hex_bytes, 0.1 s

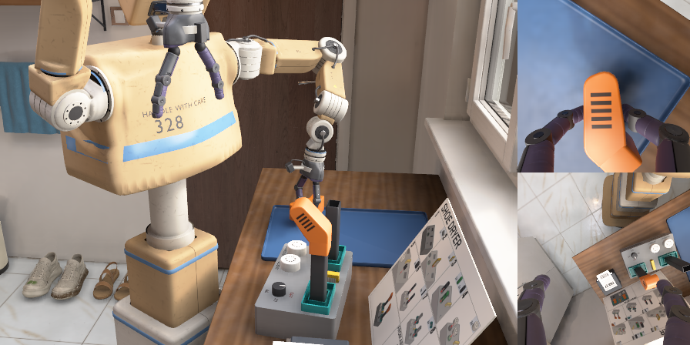R -121 263 983, 0 100 0, 64 0 77, 126, tips 0 -74 146, 0 74 147. L 128 734 1536, -16 98 -9, -45 1 89, 34, tips 0 26 145, 0 -25 146. Base. Camera 1626, 0 38 93, 100 1 0

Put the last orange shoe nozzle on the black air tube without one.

8008008008008008000008008008008008008007F473471F87A88E806D90800800800800800800800800800
